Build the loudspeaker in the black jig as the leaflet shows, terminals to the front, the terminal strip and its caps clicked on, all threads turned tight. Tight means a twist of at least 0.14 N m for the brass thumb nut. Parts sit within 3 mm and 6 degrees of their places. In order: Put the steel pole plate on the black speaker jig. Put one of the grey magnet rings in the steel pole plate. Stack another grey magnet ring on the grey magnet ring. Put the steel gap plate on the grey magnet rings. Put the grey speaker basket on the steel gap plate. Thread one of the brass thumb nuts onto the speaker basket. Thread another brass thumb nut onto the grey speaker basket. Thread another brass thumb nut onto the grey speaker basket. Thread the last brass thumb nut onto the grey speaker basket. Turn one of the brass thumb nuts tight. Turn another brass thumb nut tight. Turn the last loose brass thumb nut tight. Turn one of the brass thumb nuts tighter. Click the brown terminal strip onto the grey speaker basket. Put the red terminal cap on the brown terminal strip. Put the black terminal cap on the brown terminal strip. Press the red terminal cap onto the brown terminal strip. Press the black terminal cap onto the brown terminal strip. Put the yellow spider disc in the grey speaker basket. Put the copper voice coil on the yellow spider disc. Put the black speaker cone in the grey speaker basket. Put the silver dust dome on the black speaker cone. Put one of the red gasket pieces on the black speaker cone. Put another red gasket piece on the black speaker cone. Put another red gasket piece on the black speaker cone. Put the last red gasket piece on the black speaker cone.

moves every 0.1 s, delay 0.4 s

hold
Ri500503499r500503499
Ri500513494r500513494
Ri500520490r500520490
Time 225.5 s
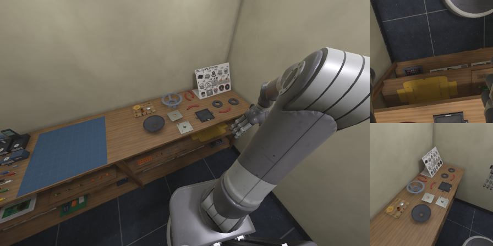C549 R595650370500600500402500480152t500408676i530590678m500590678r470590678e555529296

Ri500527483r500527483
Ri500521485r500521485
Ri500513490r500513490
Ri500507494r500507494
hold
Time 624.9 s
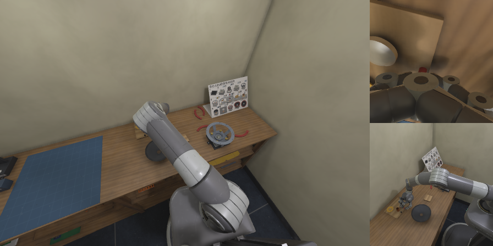C549 R431709405457589487550512414012t500466667i530446561m500502672r470445558e467587335

R500500500498499500500
R500501501495498499500
R501501501494497499500
R501501501494497499500
R500501501495497499500
R500501501496497499500
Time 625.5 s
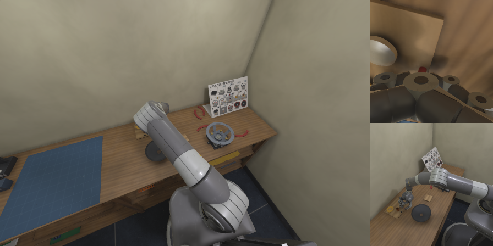C549 R431709405458589484551508414013t500465667i530446561m500502672r470445558e467589337

R501501500497498500500
hold
hold
hold
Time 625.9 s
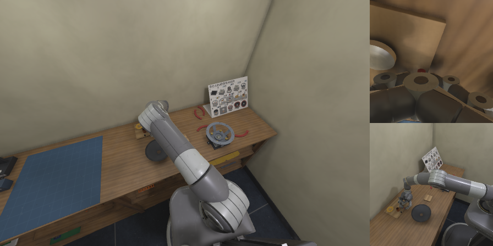C549 R431710405460588474555501417013t500465667i530446561m500502672r470445558e469594341

Rt500506499
Rt500505499
Rt500505499
Rt500505500
Rt500505499
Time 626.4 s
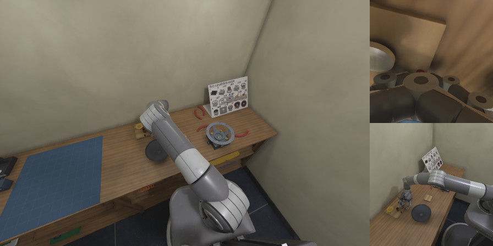C549 R431710405460588474555500417012t500465667i530446561m500502672r470445558e470595341

Rt500505499
Rt500505499m500499500
Rt500505499
R500500500m500497499
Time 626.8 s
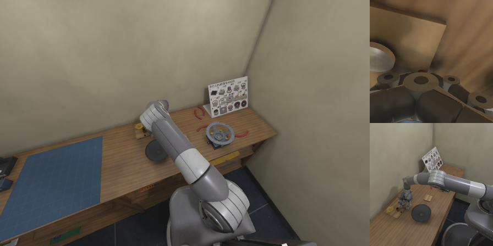C549 R431709405460588474555500417008t500471666i530446561m500502672r470445558e470595341

Rm500496498
hold
hold
R500499500
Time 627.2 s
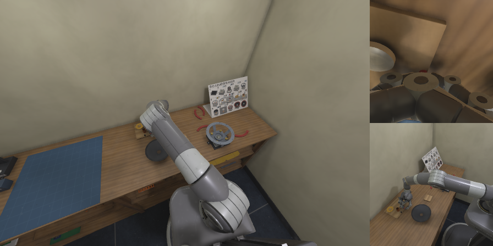C549 R431709405460588474555501417007t500474666i530446561m500504673r470445558e470595341

R500498500
hold
R500499501
R499499502
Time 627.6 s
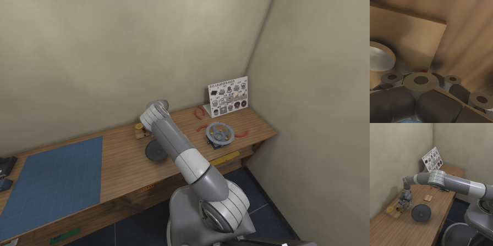C549 R431709405460588474555501417006t500474666i530446561m500504673r470445558e470595341

R499499502
R499500502
R499500502
hold
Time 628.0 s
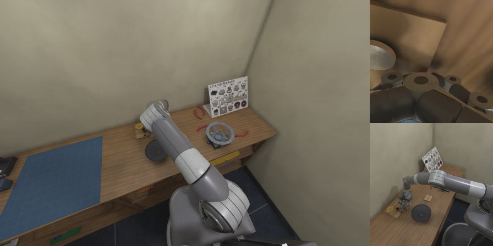C549 R431709406460588474555500417006t500474666i530446561m500504673r470445558e470595342

hold
hold
hold
hold
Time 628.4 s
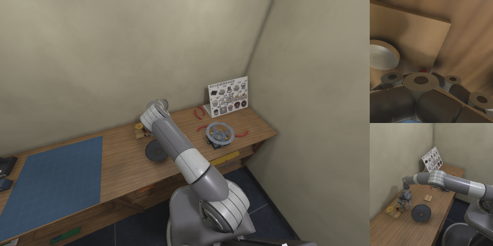C549 R430709407460588474555500417006t500474666i530446561m500504673r470445558e470595342

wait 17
R501488500
R505478499500499500500
R521476497501495498500
R539482495501491496500
R548486495500489496500
R552490494500488496500
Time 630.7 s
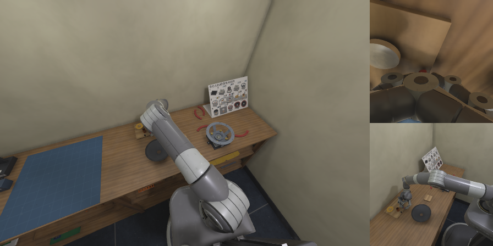C549 R431705406460588474556501417006t500474666i530446561m500504673r470445558e470592341

R552491493499487496500
R552491493499486496500
R552491493499486496500
R553490493499487496500
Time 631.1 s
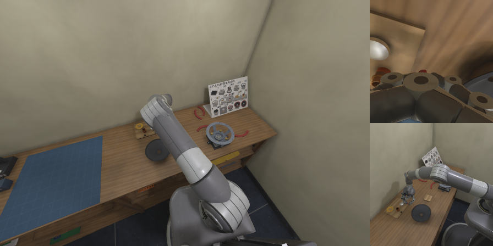C549 R450697404469590470568499426006t500474666i530446561m500504673r470445558e475583341

R552491493498487496500
R552491494498487496500
R552491494497487496500e512495504
R553490493497487496500
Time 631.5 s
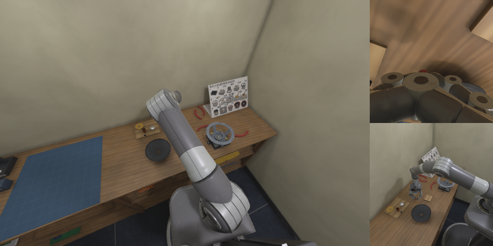C549 R474693401480591465580495441006t500474666i530446561m500504673r470445558e482576342

R553491493497487497500
R552491493496487497500
R552491493496487497500
R552491494496487497500
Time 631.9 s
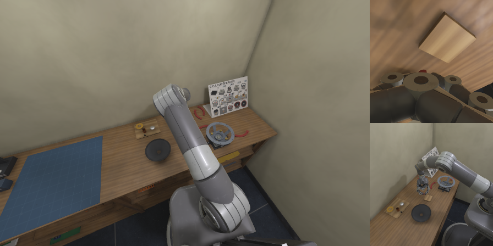C549 R497689398491591460590490457006t500474666i530446561m500504673r470445558e488572344

R553491494496487497500
R553491493495487497500
R551491493495487498500
R551491493495488498500
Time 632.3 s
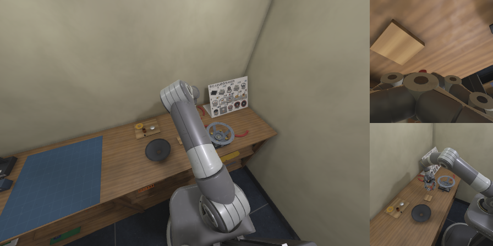C549 R517685395501590456595486473006t500474666i530446561m500504673r470445558e495569346

R552491493494488498500
R552492494494488498500
R552493494494488498500
R549496493494489498500
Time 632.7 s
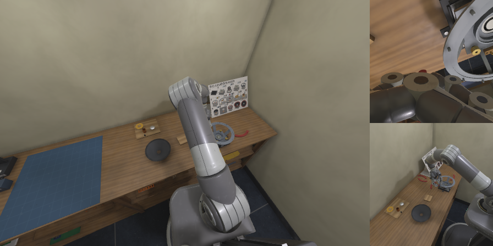C549 R543681391514586451598482496006t500474666i530446561m500504673r470445558e503568348

R535514491496493498500
R519532490498496499500
R509535487
R506528485
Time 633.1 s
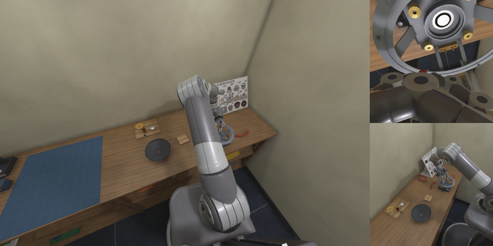C549 R563678389523581447597480512006t500474666i530446561m500504673r470445558e510569351

R505520485
R504514489
R502508494
hold
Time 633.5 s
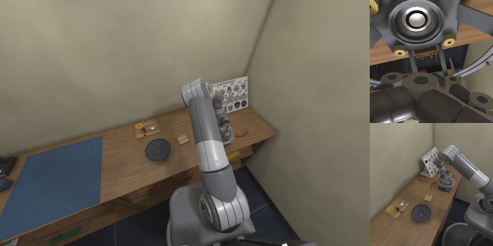C549 R572691382527579445596480518006t500474666i530446561m500504673r470445558e511575355

hold
hold
hold
R500502500
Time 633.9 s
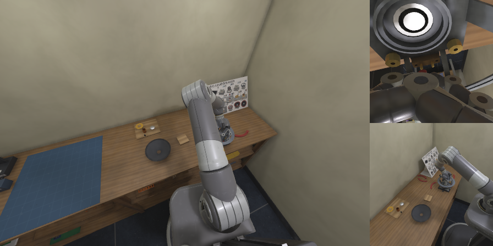C549 R573695379527580446596480518006t500474666i530446561m500504673r470445558e511576355

R500504499
R500504499
R500504499m500497498
Rm500496498
Rt500501500m500496498
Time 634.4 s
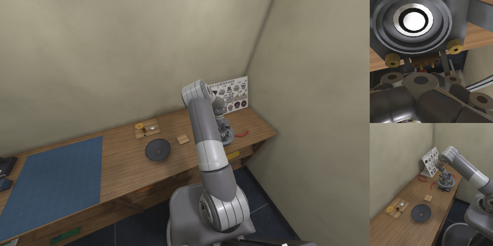C549 R573695380527580446596480518006t500475665i530446561m500504673r470445558e511576355

hold
hold
Rm500496498
hold
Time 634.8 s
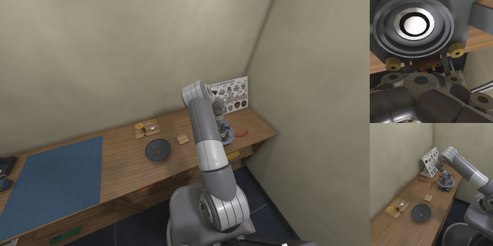C549 R573696380527580446596480518006t500476664i530446561m500506674r470445558e511577356

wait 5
R500500498
hold
hold
hold
hold
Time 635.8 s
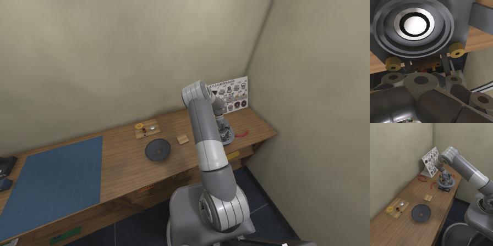C549 R573696380527580446596480518006t500476664i530446561m500506674r470445558e511577356

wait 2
R501501499499500501500
hold
R501501499499499501500
R500502499499499501500
R501502499499499501500
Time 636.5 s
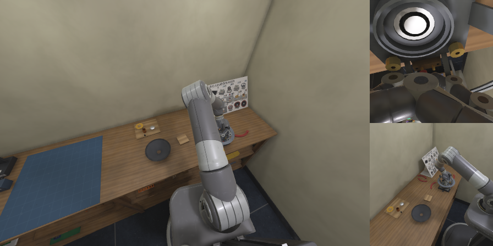C549 R573696379527580446596480518006t500476664i530446561m500506674r470445558e512577356

hold
hold
R500501499500500500500
hold
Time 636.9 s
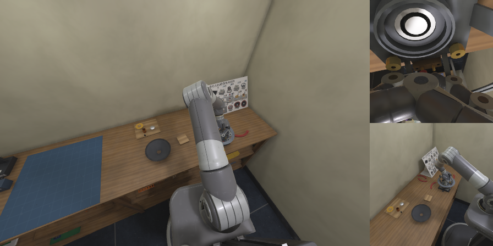C549 R573697380526579445597482519006t500476664i530446561m500506674r470445558e513577356

hold
hold
hold
hold
hold
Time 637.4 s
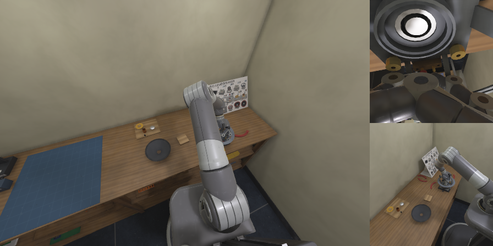C549 R573697380525579444597483520006t500476664i530446561m500506674r470445558e513578356

hold
hold
hold
hold
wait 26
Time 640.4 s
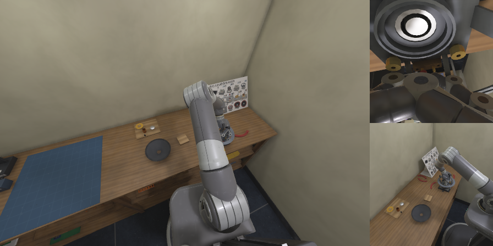C549 R573697380525579444597483520006t500476664i530446561m500506674r470445558e513578356

hold
hold
hold
hold
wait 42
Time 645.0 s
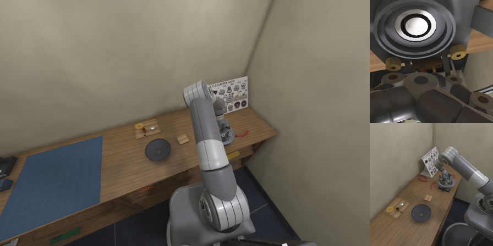C549 R573697380525579444597483519006t500476664i530446561m500506674r470445558e513578356

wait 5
Rt500496501i500500499
Ri500500499
Ri500501500
Rt500497500i500501500m500496498
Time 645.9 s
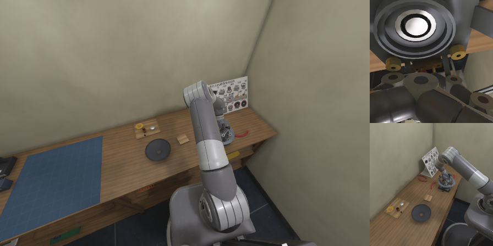C549 R573697380525579444597483519006t500476664i530446561m500506674r470445558e513578356

Rt500497500i500501500
Ri500500499m500496498
Ri500500499
Rt500498501
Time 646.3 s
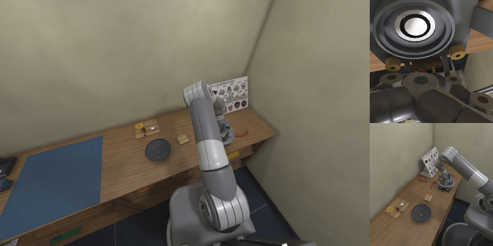C549 R573697380525579444597483519007t500474664i530446561m500505673r470445558e513578356

Rt500499502
Rt500500502m500497499
Rt500501502
hold
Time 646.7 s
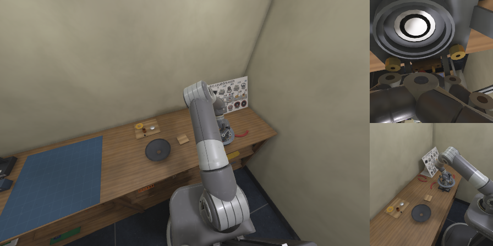C549 R573697380525579444597483519007t500473664i530446561m500503672r470445558e513578356

Rm500497499
hold
Rt500498502i500500499m500498500
Rt500496502i500500499
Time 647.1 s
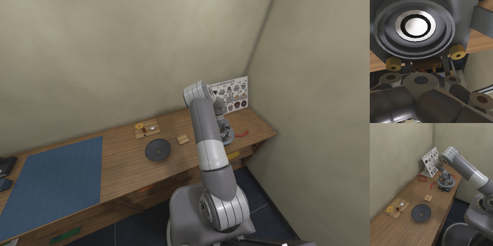C549 R573697380525579444597483519007t500473665i530446561m500504673r470445558e513578356

Rt500496501i500501500m500498500
Rt500497500i500501500
Ri500501500
Rt500498500i500499500
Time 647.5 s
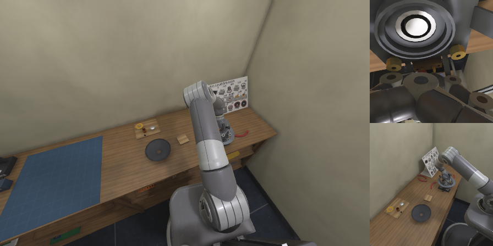C549 R573697380525579444597483519007t500473665i530446561m500504674r470445558e513578356

Rt500497500i500500499m500499499
hold
Rt500497501m500501500
Rt500496502
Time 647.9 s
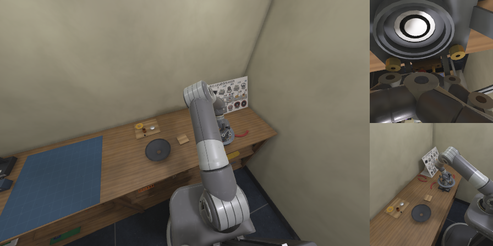C549 R573697380525579444597483519008t500472664i530446562m500503674r470445558e513578356

hold
Rt500497502
hold
Rt500498502
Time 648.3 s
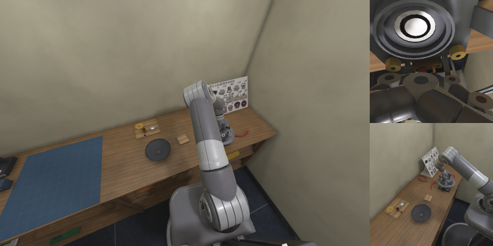C549 R573697380525579444597483519008t500472664i530446561m500504674r470445558e513578356

hold
Rt500499502
hold
Rt500498502
Rt500497502
Rt500496502
hold
Rt500496501
hold
Rt500497500
Rt500498500
Rt500498500
hold
Rt500498501
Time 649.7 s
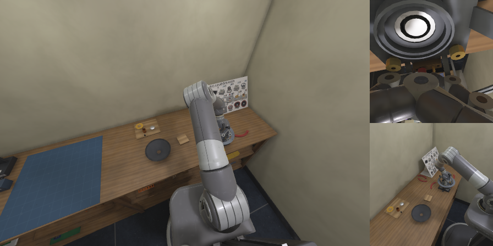C549 R573697380525579444597483519009t500471664i530446561m500504674r470445558e513578356

Rt500498502
Rt500499502
R498494504t500500502
R496486510t500501502
R494475515t500500501
R492467517
R483467515500501501500t500499500
R471472511501503501500
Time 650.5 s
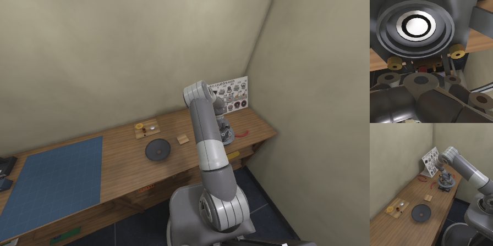C549 R572693382525579444597483519009t500471666i530446561m500504674r470445558e513577356

R459485507502504502500
R450498506502504502500
R447506505502505502500
R446506506502505503500
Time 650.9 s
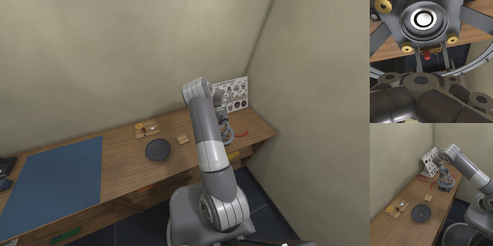C549 R562679388523581446597484517010t500471666i530446561m500504674r470445558e510571352

R446506505502506503500
R447506505502506503500
R447506505502505503500
R446506505503505503500
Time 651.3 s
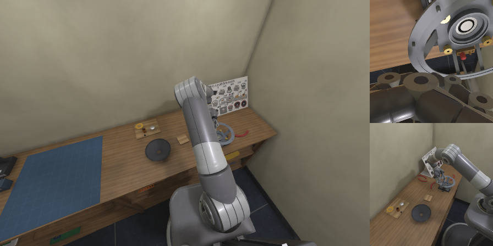C549 R539681391516583447599487509010t500471666i530446561m500504674r470445558e503570349

R447506505503506503500
R447506505502506504500
R447506506502505504500
R447506505502505503500
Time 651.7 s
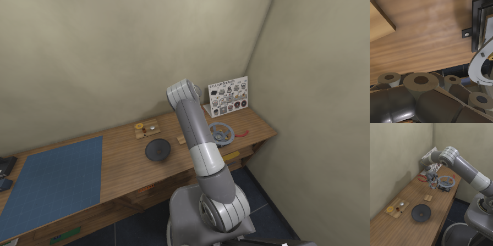C549 R515684393509586449599490501010t500471666i530446561m500504674r470445558e496571347

R447505505502506503500
R447506505502506504500e483511497
R447506506502505504500
R447506505502505503500
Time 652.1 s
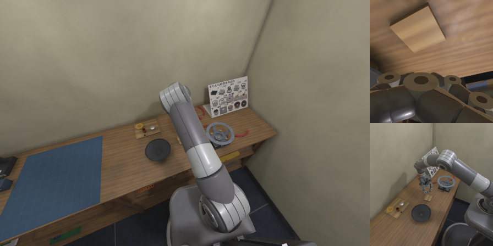C549 R491687396502587451600494493010t500471666i530446561m500504674r470445558e489574346

R447506505502506503500
R447506505502506504500
R447506506502506504500
R447506506502506504500
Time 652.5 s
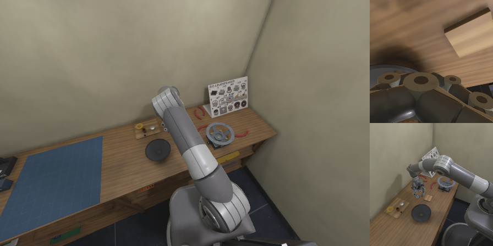C549 R467690398494588453599498484010t500471666i530446561m500504674r470445558e482580345

R447506505502506504500
R447506505501505504500
R450511506501505504500
R455519506502505504500
